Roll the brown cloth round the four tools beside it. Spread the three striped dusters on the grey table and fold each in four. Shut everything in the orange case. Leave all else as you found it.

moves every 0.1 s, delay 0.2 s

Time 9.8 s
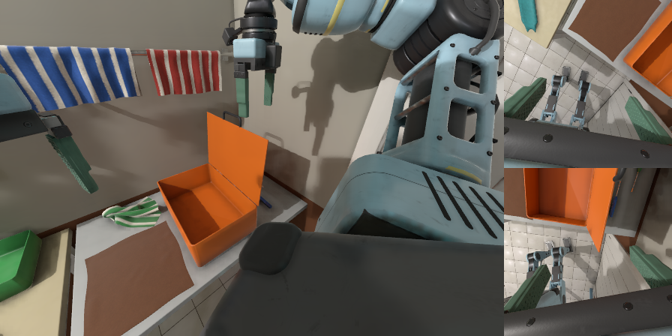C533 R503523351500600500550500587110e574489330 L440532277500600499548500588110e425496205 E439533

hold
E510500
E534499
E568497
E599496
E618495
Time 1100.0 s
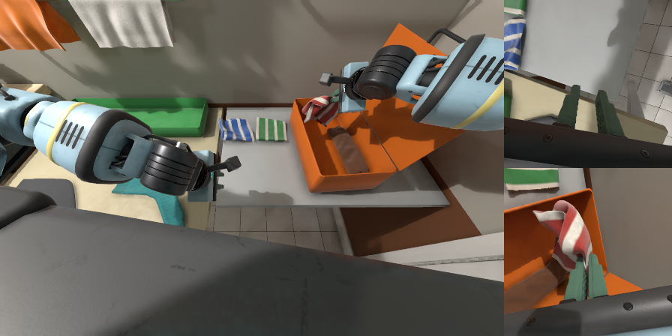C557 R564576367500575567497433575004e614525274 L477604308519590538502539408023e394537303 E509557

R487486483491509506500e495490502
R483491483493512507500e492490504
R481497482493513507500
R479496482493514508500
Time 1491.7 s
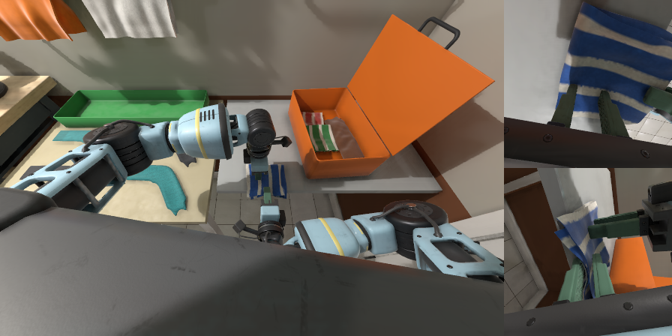C557 R512624309498531595499405531014e586588272 L505625327500600500505500400030e430567308 E509557

R500500500
R500501500
hold
hold
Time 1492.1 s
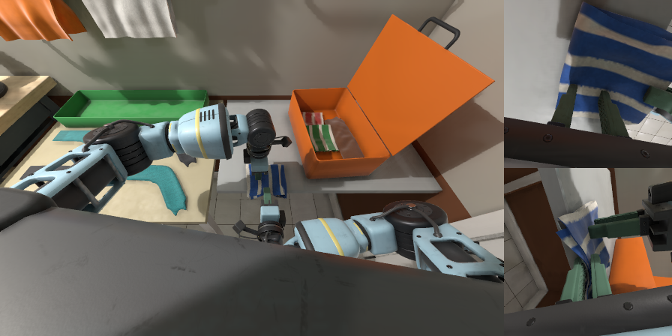C557 R512624309498531595499405531010e586588271 L505625327500600500505500400030e430567308 E509557

hold
R500501500500500500495
R500501500500500500495
R500501499
R500501499
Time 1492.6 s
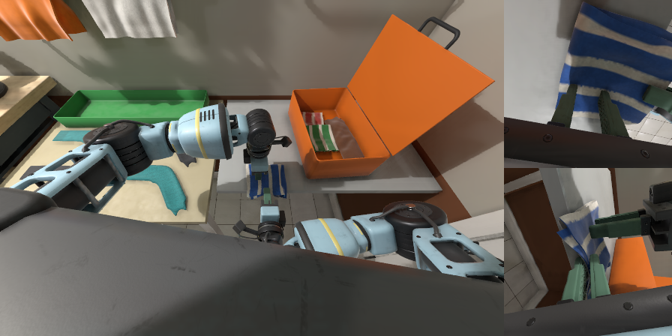C557 R512624309498531595499405531005e586588271 L505625327500600500505500400030e430567308 E509557

R500502500
R500502500
R500501500500500500490
hold
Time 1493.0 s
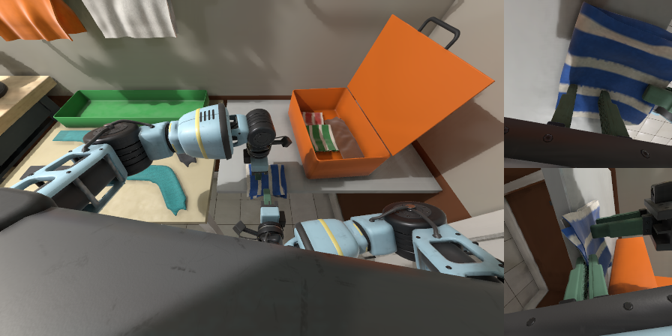C557 R512625309498531595499405531005e586588271 L505625327500600500505500400030e430567308 E509557

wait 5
L499499501
L499497501
L499492500
L499488499500499500500
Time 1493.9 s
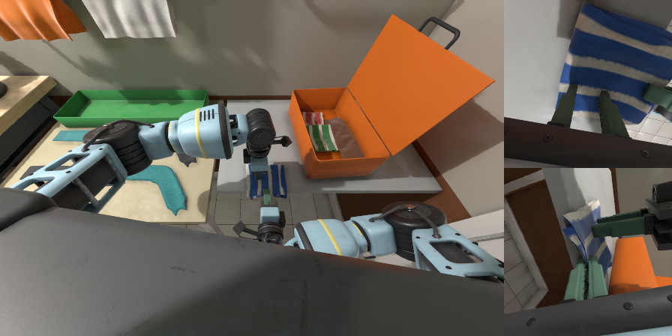C557 R512625309498531595499405531005e586588271 L504625327500600500505500400030e430567308 E509557

R501500500 L498485499
R501500500499500501500e500497502 L495484499500500500500
L490481499501501499500
R500500500500500500500 L484480499502502499500
